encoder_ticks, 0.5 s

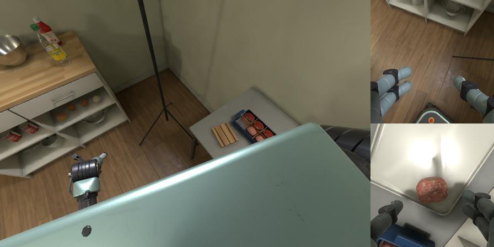R joints -53 65 66 -79 34 -3, 90 -671 85, -1 1 -100, -76 65 1, 85, tips 0 -52 145, 12 51 147, -12 51 147. L joints -20 6 115 -13 -71 130, 400 327 169, 41 29 -87, 58 -82 0, 60, tips 0 39 145, 12 -37 147, -12 -38 147. Torso joints 935. Base. Camera 111 -24 877, 43 -16 -89, -35 -94 0
1442,2790,2794,1150,2437,2018,85,0,-52,145,12,51,147,-12,51,147,1816,2118,3361,1899,1236,3529,60,0,39,145,12,-37,147,-12,-38,147,935,0,0,2048

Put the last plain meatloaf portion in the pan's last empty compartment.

1590,2684,2685,1027,2497,1959,56,0,-38,146,12,34,147,-12,33,147,1816,2117,3360,1898,1236,3528,59,0,40,145,12,-37,146,-12,-37,146,935,0,0,2048
